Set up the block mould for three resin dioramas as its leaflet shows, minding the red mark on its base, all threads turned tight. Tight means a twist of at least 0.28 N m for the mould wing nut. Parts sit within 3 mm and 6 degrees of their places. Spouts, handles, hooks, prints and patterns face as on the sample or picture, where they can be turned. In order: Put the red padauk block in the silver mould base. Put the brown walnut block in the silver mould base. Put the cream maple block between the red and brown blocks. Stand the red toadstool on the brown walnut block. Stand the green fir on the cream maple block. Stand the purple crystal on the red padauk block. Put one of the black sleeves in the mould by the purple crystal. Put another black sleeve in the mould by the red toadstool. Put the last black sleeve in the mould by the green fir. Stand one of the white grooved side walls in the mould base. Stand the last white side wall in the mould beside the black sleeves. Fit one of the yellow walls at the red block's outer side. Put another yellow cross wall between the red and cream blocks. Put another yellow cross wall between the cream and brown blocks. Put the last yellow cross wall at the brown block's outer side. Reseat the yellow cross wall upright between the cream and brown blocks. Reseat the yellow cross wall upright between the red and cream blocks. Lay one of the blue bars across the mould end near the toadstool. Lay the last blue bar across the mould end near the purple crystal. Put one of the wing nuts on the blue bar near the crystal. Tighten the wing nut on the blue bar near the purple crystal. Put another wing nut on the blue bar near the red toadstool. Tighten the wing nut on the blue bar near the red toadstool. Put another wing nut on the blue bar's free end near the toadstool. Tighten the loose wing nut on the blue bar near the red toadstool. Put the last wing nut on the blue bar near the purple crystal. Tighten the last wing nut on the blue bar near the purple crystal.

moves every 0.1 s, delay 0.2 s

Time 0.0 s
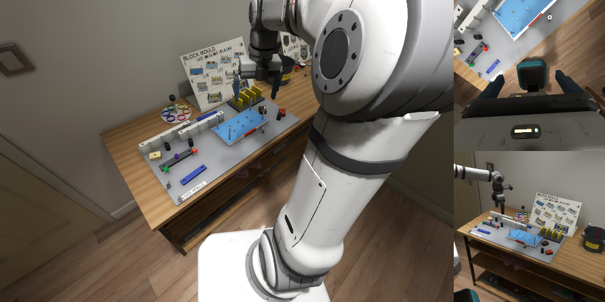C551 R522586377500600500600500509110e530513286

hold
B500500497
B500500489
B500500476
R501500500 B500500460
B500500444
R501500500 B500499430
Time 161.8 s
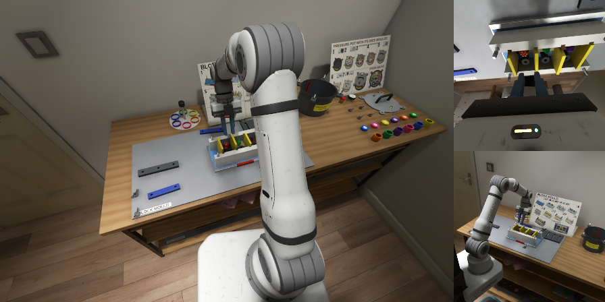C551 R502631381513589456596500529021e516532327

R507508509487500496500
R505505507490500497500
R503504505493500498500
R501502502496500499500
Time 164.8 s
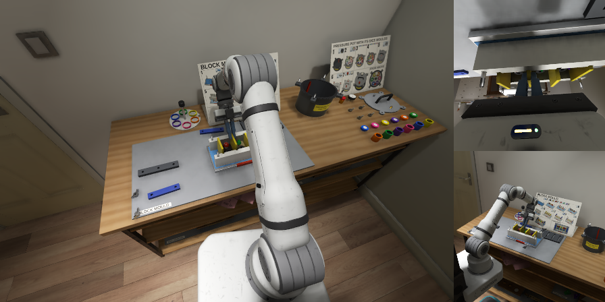C551 R505641385520574436595500530007e513551345

R500473500
R500470500
R500470499
R500469499500500499500
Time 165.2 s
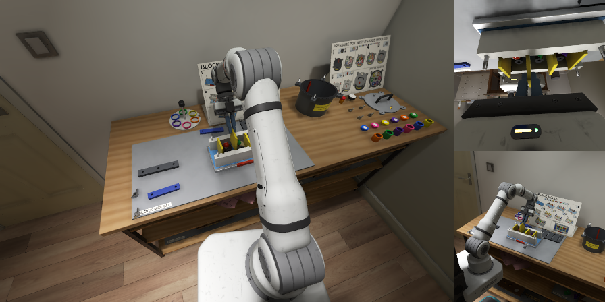C551 R505630385520574436595500530007e514547342

R499470499501500499500
R494475498506502497500
R489482497510503494500
R485489496513504493500
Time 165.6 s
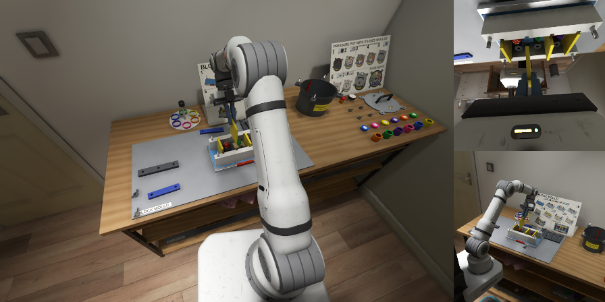C551 R504619385521576439596497529007e514541337

R484494497515505493500
R483497497516506494500
R483497497516506494500
R484497497515506494500
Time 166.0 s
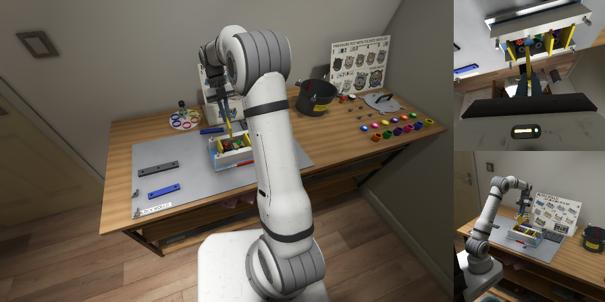C551 R497615384525585454596482520007e511534328

R484496497515506494500
R483496497516506494500
R483496497516506495500
R483496497516506496500
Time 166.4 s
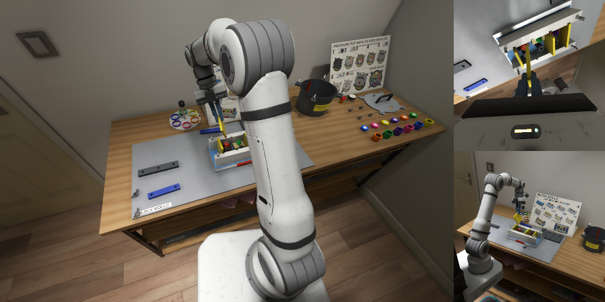C551 R490614382530591472595471506007e509529320

R484496498516506496500
R484497497516506496500
R483499497516506497500
R483502497516506497500
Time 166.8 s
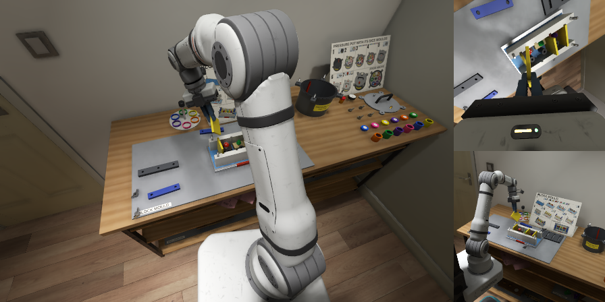C551 R484613382534593488593465492007e507526314

R483504497516506497500
R483507497516506498500
R484509498516506499500
R484510498517506499500
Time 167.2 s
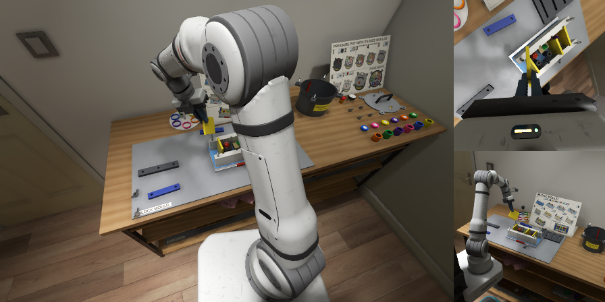C551 R476614380538592510590466473007e504523306

R483510497517506499500
R483509496517506499500
R484509497517506500500
R484509497516505501500
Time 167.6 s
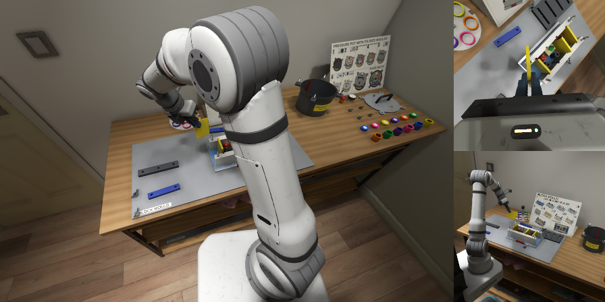C551 R469618379541587528586473458007e500523303

R483509497516505501500
R483509497517505501500
R483511497517505501500
R484515497516505501500
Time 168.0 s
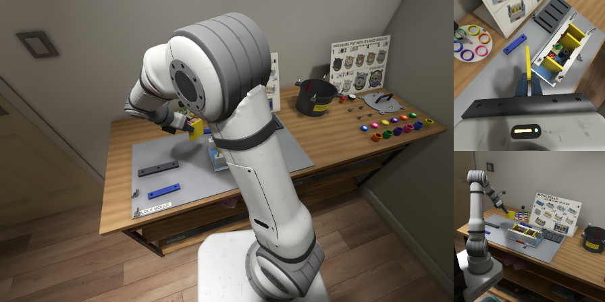C551 R462622378543578545583485446007e494525301

R486522497515504501500
R490531498511503501500
R495536499506501501500
R499539499
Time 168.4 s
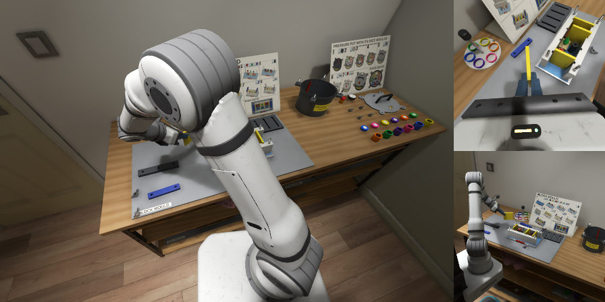C551 R456630377545569557580497440007e488528302

R500538499
R500531499500500500500
R500522500
R500511500
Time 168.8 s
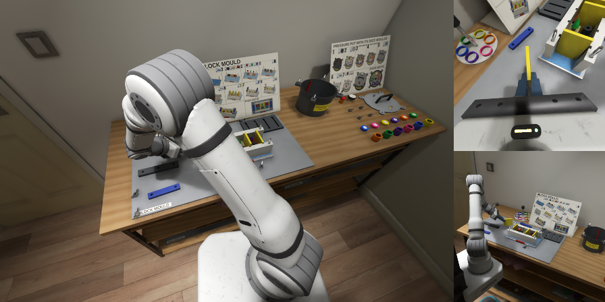C551 R456647377545567559579500439007e478537307

hold
hold
hold
hold
hold
